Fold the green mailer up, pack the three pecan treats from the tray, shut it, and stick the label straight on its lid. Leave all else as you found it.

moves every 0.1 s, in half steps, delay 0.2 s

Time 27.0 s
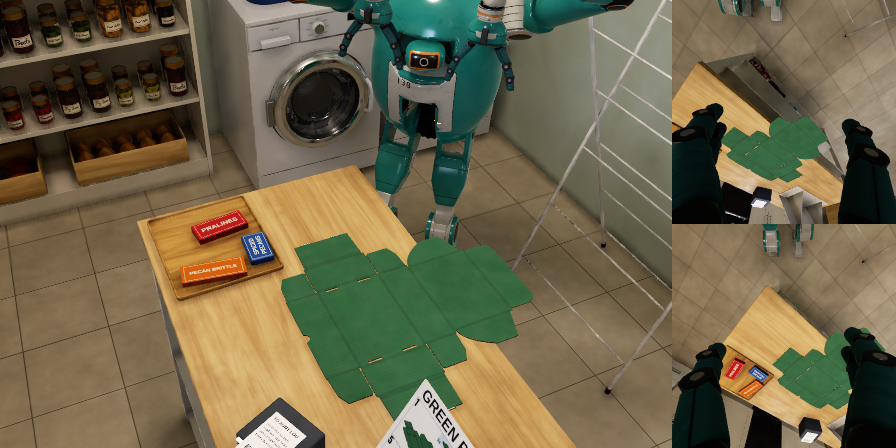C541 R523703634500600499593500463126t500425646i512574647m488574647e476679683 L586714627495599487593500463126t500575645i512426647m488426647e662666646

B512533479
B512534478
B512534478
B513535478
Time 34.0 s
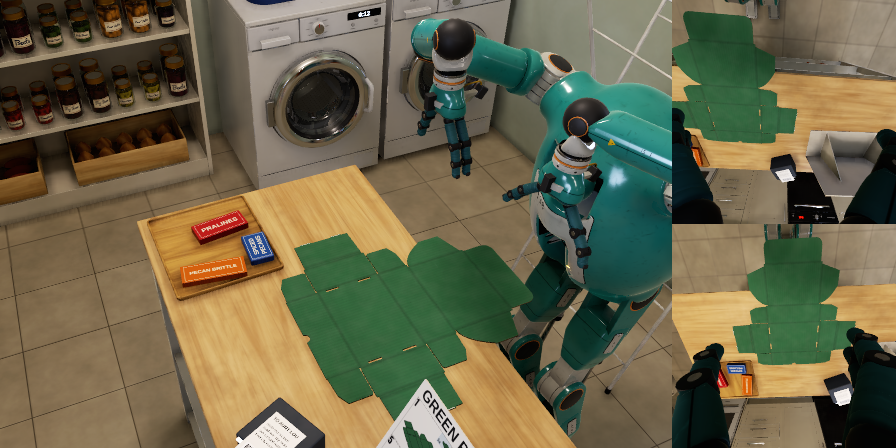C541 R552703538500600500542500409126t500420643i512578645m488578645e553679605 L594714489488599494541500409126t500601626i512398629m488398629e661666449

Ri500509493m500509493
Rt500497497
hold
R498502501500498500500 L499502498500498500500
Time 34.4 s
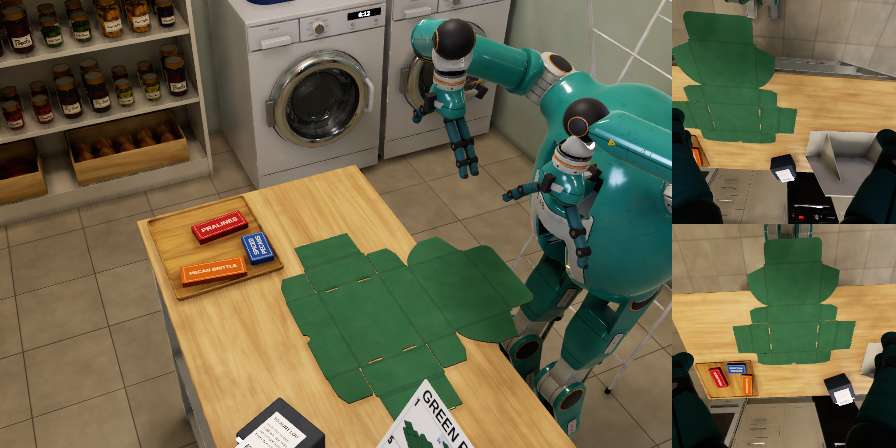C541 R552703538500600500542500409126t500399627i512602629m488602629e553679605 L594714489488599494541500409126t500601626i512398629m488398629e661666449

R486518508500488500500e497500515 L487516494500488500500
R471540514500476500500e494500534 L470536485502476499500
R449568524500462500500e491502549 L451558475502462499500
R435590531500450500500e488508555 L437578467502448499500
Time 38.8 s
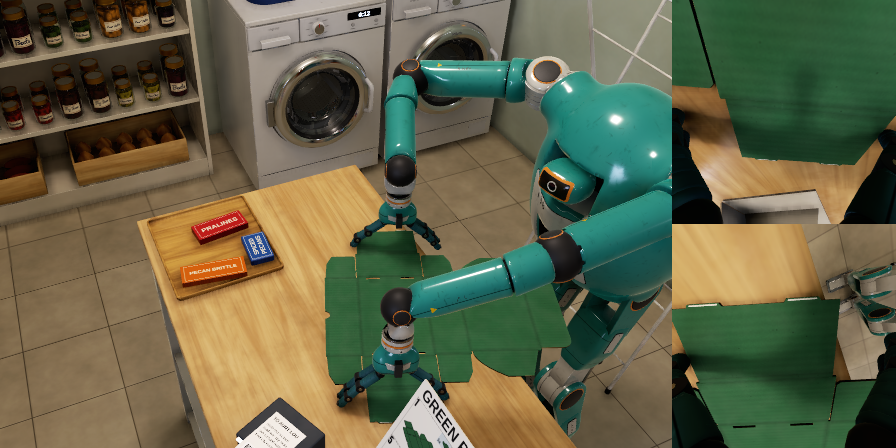C541 R541800571500600500600500498126t500398625i512603628m488603628e547723644 L527799458497598480600503500126t500602625i512399629m488397628e599723483

R571502487500522496500 L487512510492526498500
R569502483501520497500 L485512511492526498500t500499501i500497498
R568504482501520497500 L485512511493526500500
R569504479500522496500 L488512511493526500500
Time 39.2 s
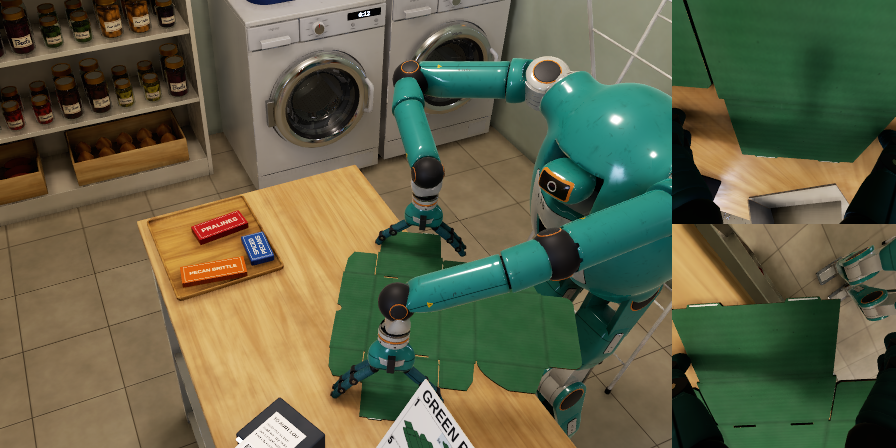C541 R554800569500600499599499484126t500398626i512603628m488603628e547723643 L524799459494597475599503485126t500603625i512398629m488398629e599723483

R569502476500522496500t500500501 L487510510494524501500
R567502473500522496500 L487510510494524501500i500502502
R565504469501522497500 L487510510494526501500t500498501i500503502
R564502468501522497500 L488510511493526504500t500498502
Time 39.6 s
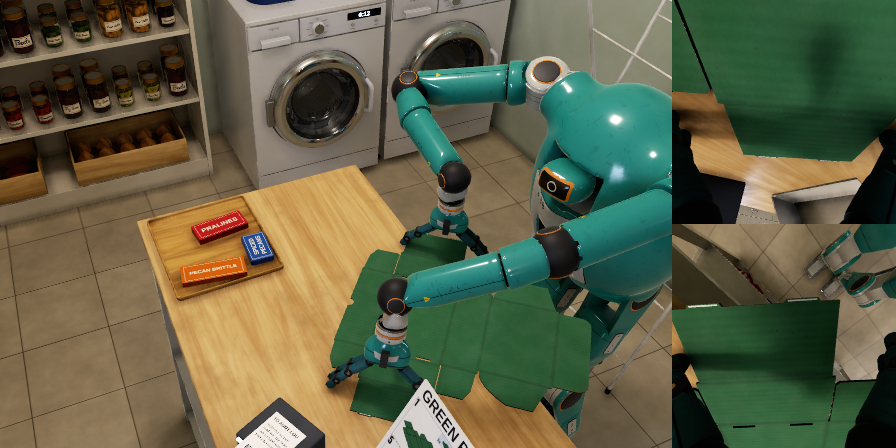C541 R569800565501600499595499469126t500397625i512603628m488603628e546727637 L521799461489595472595502469126t500603625i512395626m488398629e599722484

R563502466499522498500t500503502 L489510513493524504500t500498502i500504503e501486495
R561502462498522497500 L490512515494524501500
R552500466499520498500 L492512514494524501500t500497502
R522500483499512498500 L500508507497516499500
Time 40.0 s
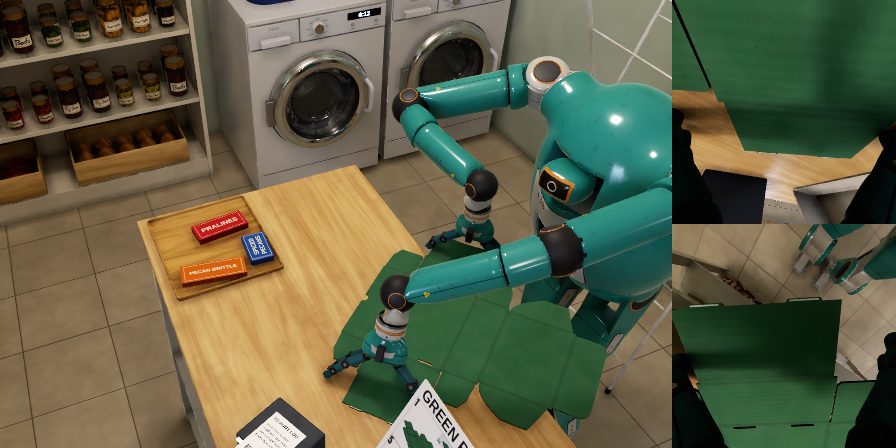C541 R583801558501600499588499453126t500398626i512603628m488603628e546732625 L518798463481593469589503454126t500603625i512398629m488398629e600719482

R494500501 L506500503t500497502
Rt500499499 L512470497499504498500
R495500503500500500500 L514436492
L509422492t500501500i500499500
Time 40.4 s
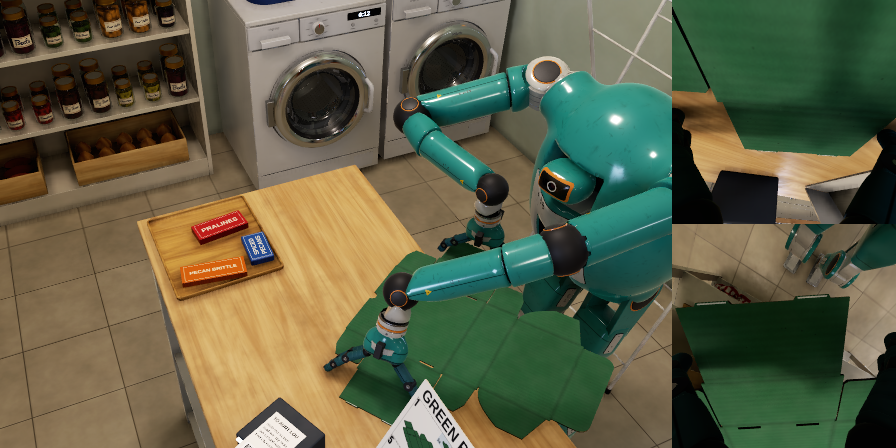C541 R587801555502600499585498447126t500399626i512603628m488603628e546735619 L518798464478593470585503447126t500601626i512398629m488398629e600717480

L510436497t500502499i500499499e510450490
L526436497503504498500i500499499
L550428494508508498500
L581438488511512498500
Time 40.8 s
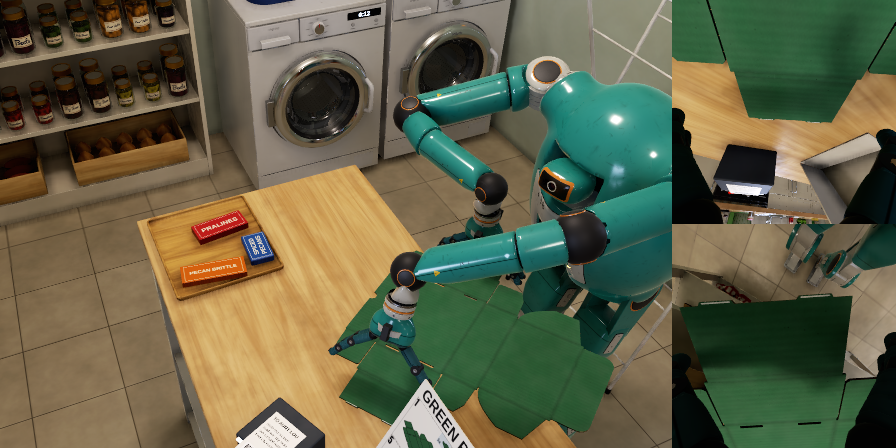C541 R587800555502600499585498447126t500398626i512603628m488603628e546735620 L521782463478593470584503446126t500602626i512398629m488398629e604704475

L602450485512516497500
L611456485514516496500e603444422
L611458485516516495500e607454434
L611458485516516495500e613466440
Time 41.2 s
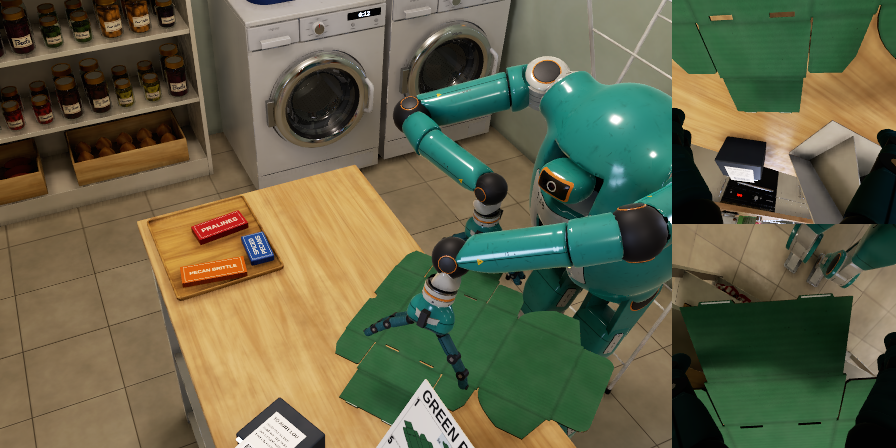C541 R587800555502600499585498447126t500398626i512603628m488603628e546735620 L540769460476595479578506438126t500602626i512398629m488398629e619689460

L609456486515516498500e615478448
L611460485514518496500e619488455
L611456485516518495500e622494464
L611456485516516495500e625502472
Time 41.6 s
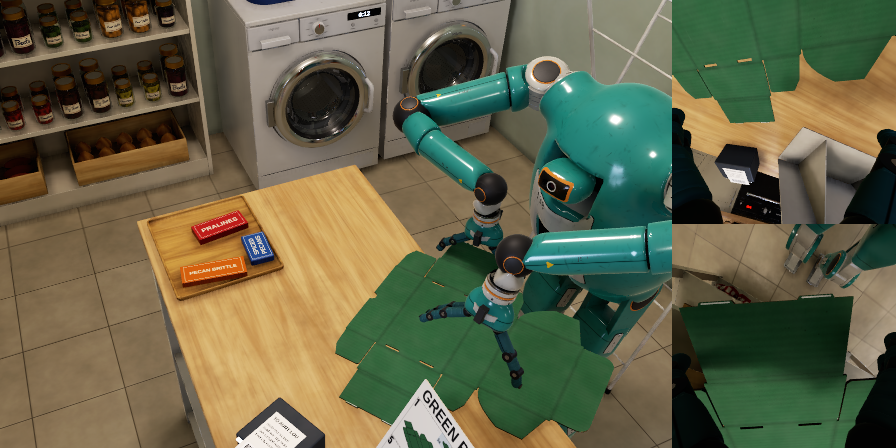C541 R587801555502600499585498447126t500398626i512603628m488603628e546735620 L564759458475596492570513430126t500602626i512398629m488398629e644680447

L607460485514516496500e614510481
L587468487512514497500
L562476492510510497500
L532488495
